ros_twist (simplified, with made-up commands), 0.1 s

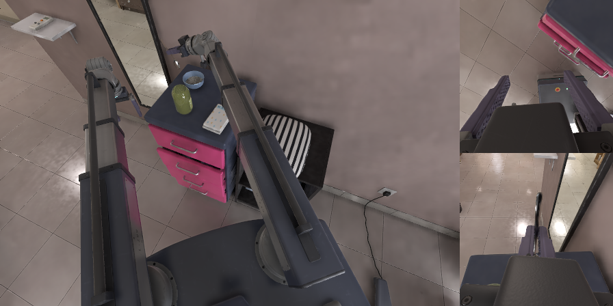R 923 -29 249, 66 62 -43, 68 -73 -1, 6. L 733 210 114, 0 0 -100, 0 -100 0, 80. Camera 27 -20 799, 50 -16 -85, -30 -95 0

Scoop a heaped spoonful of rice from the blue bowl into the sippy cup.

right_twist: {linear: {x: 0.135, y: -0.055, z: -0.067}, angular: {x: -0.19, y: 0.27, z: -0.55}}
right_gripper: {position: 0.000}
left_twist: {linear: {x: 0.000, y: 0.000, z: 0.000}, angular: {x: 0.00, y: 0.00, z: 0.00}}
left_gripper: {position: 0.080}
